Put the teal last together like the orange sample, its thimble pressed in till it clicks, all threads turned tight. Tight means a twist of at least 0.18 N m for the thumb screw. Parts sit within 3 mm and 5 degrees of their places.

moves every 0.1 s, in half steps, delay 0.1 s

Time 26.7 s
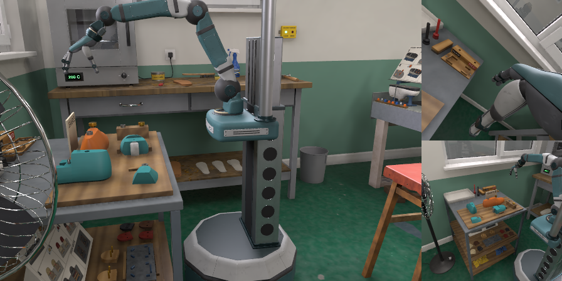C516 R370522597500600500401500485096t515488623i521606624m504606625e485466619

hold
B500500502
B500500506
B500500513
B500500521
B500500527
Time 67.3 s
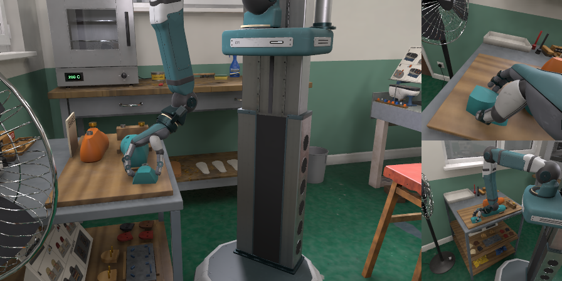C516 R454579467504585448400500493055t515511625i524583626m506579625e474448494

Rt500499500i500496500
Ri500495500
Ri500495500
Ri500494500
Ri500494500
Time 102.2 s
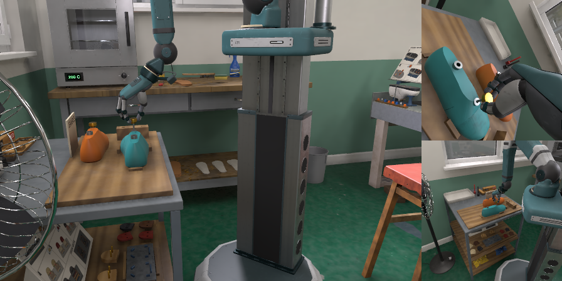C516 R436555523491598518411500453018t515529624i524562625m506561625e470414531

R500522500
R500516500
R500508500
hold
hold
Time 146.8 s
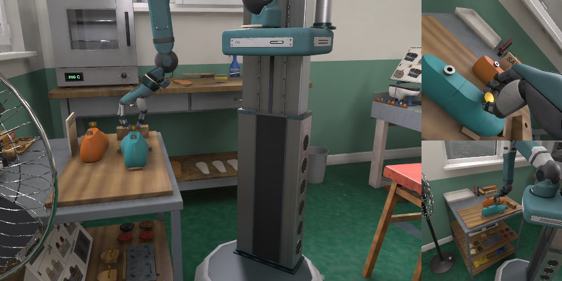C516 R436561524497600500402497482015t511531623i526560625m505562624e465421533

R500504500498502500500
R500504502492512499500
R499504504486520497500
R499506504482524497500
R499506504482526499500t511536483i497479491m500483493
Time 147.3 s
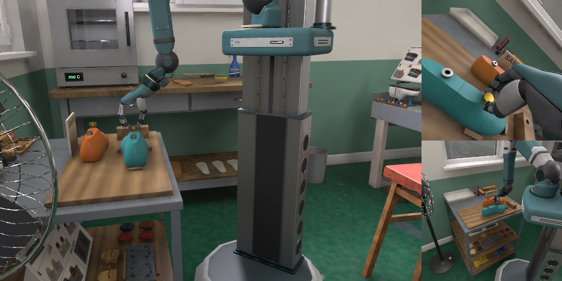C516 R436561524498600494401497489016t512531624i523562626m505562624e465421533

R501506504480526500500
R501506504482524501500
R499506504488516500500
hold
hold
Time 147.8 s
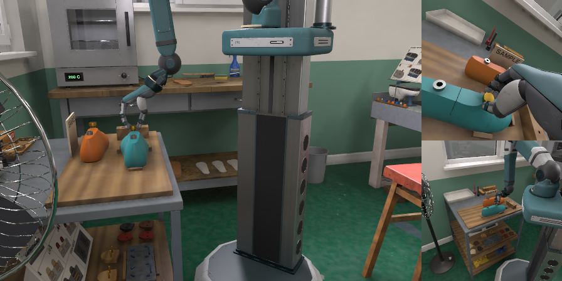C516 R436561524496598481400497509016t513531624i524562626m504562624e464423535

Rt508528489i497483493m501488495
Rt503510497i499494498m501496498
Rt500499500i500501500m500501500
Rt500497500i500503500m499503500
Rt500496500i499505500m499505501
Rt501493500i499508499m500509501
Rt502494500m502506501
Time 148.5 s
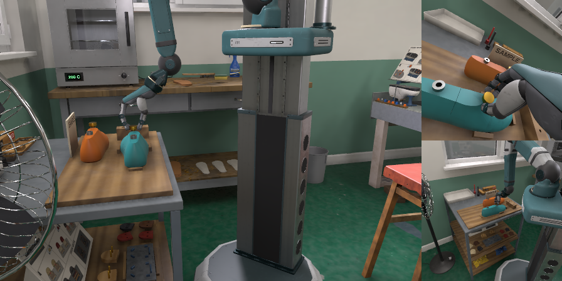C516 R436562524496598480401498510023t513527624i524565626m504565624e464423535

Rt502497501i500503500m502503501
R500498500i501500500
R502486502t500501500
R502474502502498500500t500499500i500501500m501501500
R500478500512486502500t500499500
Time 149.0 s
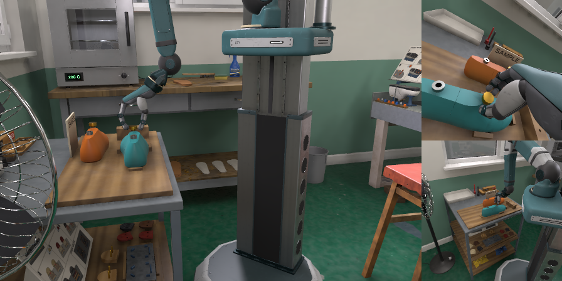C516 R436560524495598480401497510033t515522625i524570625m506571625e464422535

R501490496524470504500
R500496492538450505500
R502498490546438507500
R501500492541444508500
R501502494529460506500
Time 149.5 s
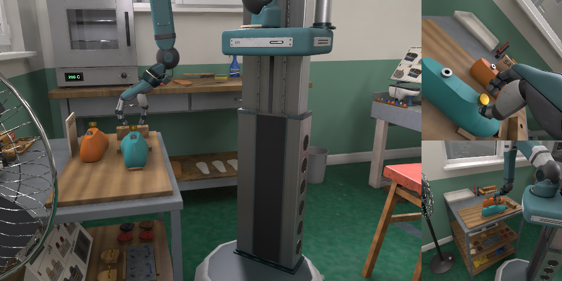C516 R436557524494600504403495475035t515522624i523571625m507572625e467418533

R501510496516478503500
R500516498
R500516498
R500512498
R500506500
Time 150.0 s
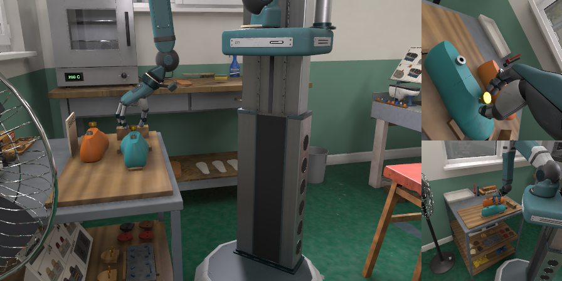C516 R436560524489598517410498456035t515522624i523571625m507572625e466420531

hold
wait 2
R500500498
Rt500506500i500496500m500495500
R500500498
Ri500496500m500495500
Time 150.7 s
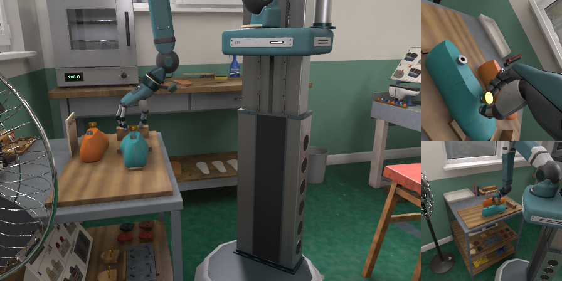C516 R436561524489598516410497456030t515524625i523570625m507569625e466421531

Rt500505500i500496500m500495500
Rt500505500i500496500m500495500
Ri500495500m500495500
Rt500499500i500495500m500500499
Rt501509498i500497499m499495498
Rt503524492i499491497m499489495
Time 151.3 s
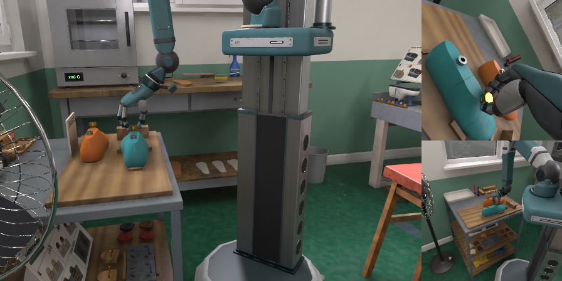C516 R436561523489598516410497456021t515528625i524564626m507564626e466421531

Rt503531488i498488495m499486494
Rt503529488
R500502500t503528489i498487495m499486494
R500504500
R498504500494510497500t504529488i498486495m500485494
R498504502487520493500t505533486i497484495m500483493
R497504504483524493500t506536483i497483494m500482492
R497504504483524495500t507538481i497482493m499481491
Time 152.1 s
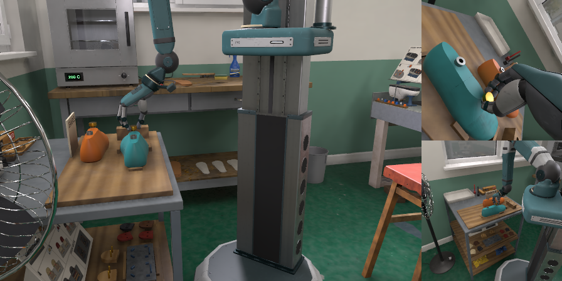C516 R436561523492599512407497462017t514531624i524563625m506563625e465421531

R497504504483524495500
R499504504483526495500
R499504506482526497500
R499504506482526497500
R499504504482526499500
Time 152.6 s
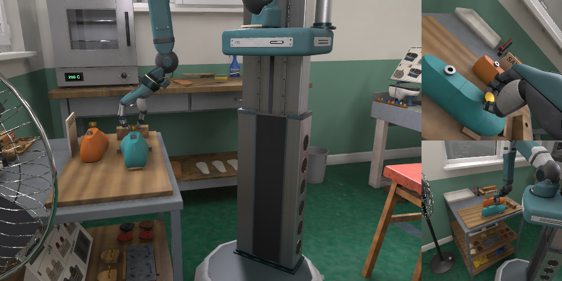C516 R436561524497600498401497484015t510532624i524562625m506563625e465421533

R499504504480526498500t513537482m499479490
R499504504480526498500
R499504504482524501500
R497504504487516502500t515535483i496481493m504481491
hold
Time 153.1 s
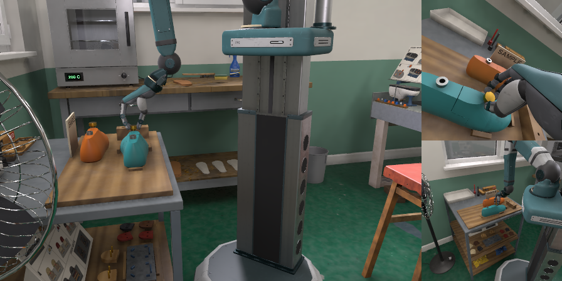C516 R436561524496598482400497507013t508534623i525562625m500562624e464423534

hold
Rt514535482i495479491
R498502500
hold
R498498500t513535482i493478490
R498496500t511527489i493482493m500486494
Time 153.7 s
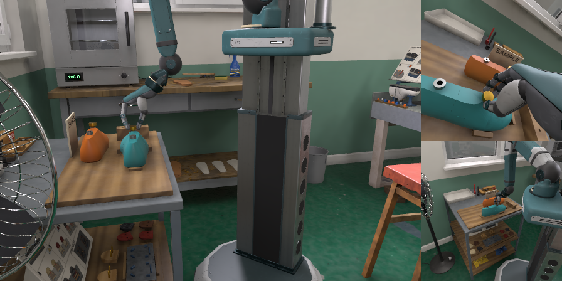C516 R436561524495598480400497509014t512534623i528562626m505562625e464423535

R498496498t504510497i497494498m500495498
R498496498t500499500i501501500m500501500
R498496500t500497500i502503500m500503500
Rt500496500i501504500m500505500
Rt502489500i498510499m501511500
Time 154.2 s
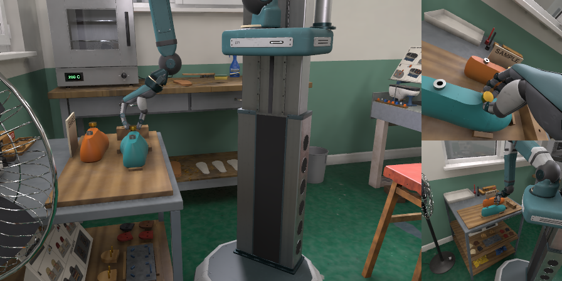C516 R436561524495598480401497510019t511531624i528565626m505564625e464423535

Rt504489500i497507499m501509500
Rt503493501i497504500m501504500
Rt502499500i498500500
Rm501499500
R500496500t501501500
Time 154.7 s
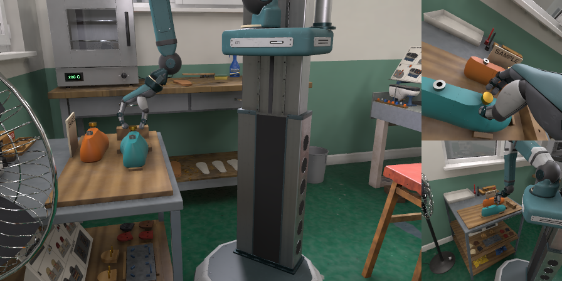C516 R436561524495598480401497510037t514521624i525573625m506573625e464422535

R502478500i499500500
R504460501498504500500t500493500i499507500m500507500
R507454503489512502500t500481500i500519500m500518500
R513456505483520503500t501474501i500529500m500529500
R515462505479524504500t500473499m500526500
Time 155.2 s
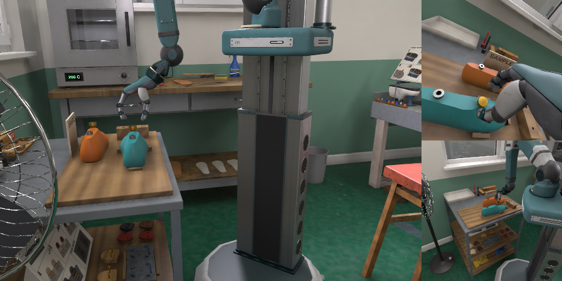C516 R437552524493597475401497516060t515510625i524585626m506585625e468416536

R515466507478524506500t500483498
R517468507478524506500i500506499
R517468505477524504500
R515468505477524504500
R515472505478522506500
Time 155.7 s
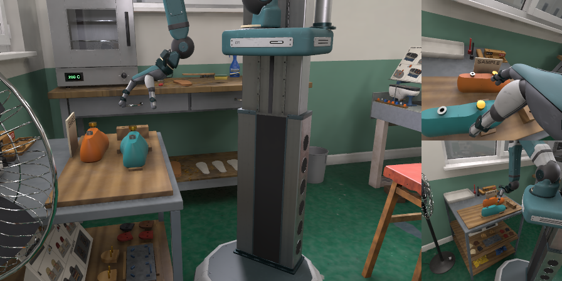C516 R441542525481589459408498539096t515488623i524606624m506606625e471410537

R509484504485514503500
hold
hold
R500500500
hold
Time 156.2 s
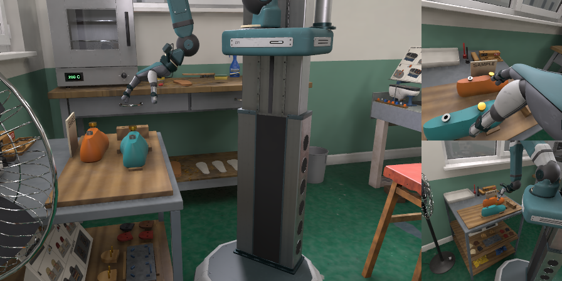C516 R442539526476585453411500546096t515488623i524606624m506606625e472409538

hold
hold
hold
hold
hold
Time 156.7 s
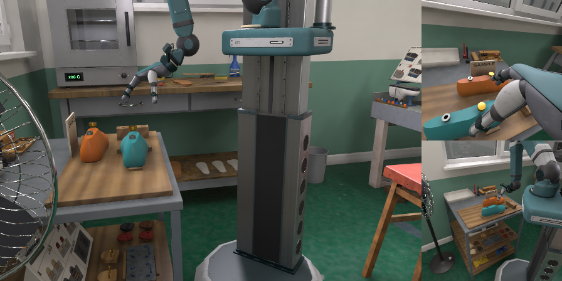C516 R442539526476585453411500546096t515488623i524606624m506606625e472409538

done
